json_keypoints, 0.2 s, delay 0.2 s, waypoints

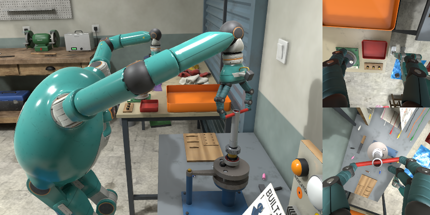R 619 -316 369, 9 -13 -99, -89 -46 -2, 82, tips 0 -53 145, 12 58 146, -12 35 146. L 362 499 252, 1 0 -100, 0 -100 0, 126, tips 0 75 145, 12 -74 147, -12 -74 147. Base. Camera 392 -1140 726, -1 92 -38, 100 0 -2
{"right": {"points": [608.7, -299.9, 487.0, 664.9, -292.3, 369.6, 573.9, -338.8, 367.5], "thumb": [0.0, -53.1, 145.2], "index": [11.5, 57.6, 146.0], "middle": [-11.5, 34.9, 145.9]}, "left": {"points": [361.2, 499.4, 372.3, 362.4, 425.8, 252.7, 362.1, 571.9, 251.9], "thumb": [0.0, 75.1, 145.4], "index": [11.5, -74.1, 146.5], "middle": [-11.5, -74.1, 146.5]}, "base": [0.0, 0.0, 0.000]}

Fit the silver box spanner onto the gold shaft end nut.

{"right": {"points": [609.0, -299.9, 484.1, 659.0, -295.5, 366.5, 580.4, -335.6, 364.8], "thumb": [0.0, -52.1, 145.2], "index": [11.5, 57.6, 147.0], "middle": [-11.5, 35.0, 146.3]}, "left": {"points": [362.1, 499.0, 372.2, 362.2, 425.8, 252.3, 362.1, 571.9, 252.2]}, "base": [0.0, 0.2, 0.000]}
